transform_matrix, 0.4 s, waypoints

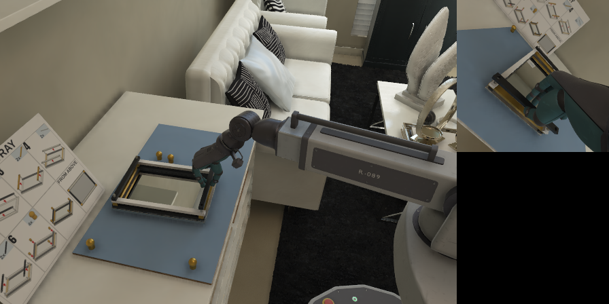R 642 -53 84, -4 -7 -100, 98 21 -5, 10, tips 16 35 122, 24 60 122, 6 59 123, -8 30 68, -17 31 61. Base. Camera 365 696 839, 22 -75 -63, -96 -29 2
matrix: -0.210 0.977 -0.040 0.642 0.976 0.207 -0.070 -0.053 -0.060 -0.054 -0.997 0.084; gripper: 0.010; thumb: 0.016 0.035 0.122; index: 0.024 0.060 0.122; middle: 0.006 0.059 0.123; ring: -0.008 0.030 0.068; little: -0.017 0.031 0.061
base: 0.000 0.000 0.000

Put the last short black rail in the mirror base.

matrix: -0.210 0.977 -0.040 0.641 0.976 0.207 -0.070 -0.053 -0.060 -0.054 -0.997 0.080; gripper: 0.000; thumb: 0.017 0.043 0.120; index: 0.024 0.056 0.121; middle: 0.006 0.055 0.122; ring: -0.008 0.030 0.067; little: -0.017 0.031 0.062
